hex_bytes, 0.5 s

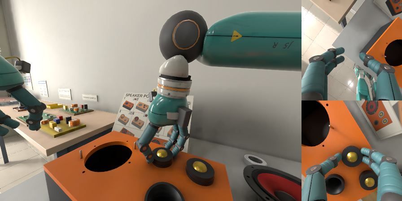R 26 158 221, -10 97 21, 87 -2 50, 45, tips 0 -31 145, 12 29 147, -12 31 147. L -297 89 217, -4 95 30, 99 0 13, 35, tips 0 27 146, 12 -25 147, -12 -25 147. Base. Camera 294, 0 15 99, 100 0 0

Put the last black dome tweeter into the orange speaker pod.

800800800800800800809800792801800881801800869801800800800800800800BA4800800800800800800800800800800800800
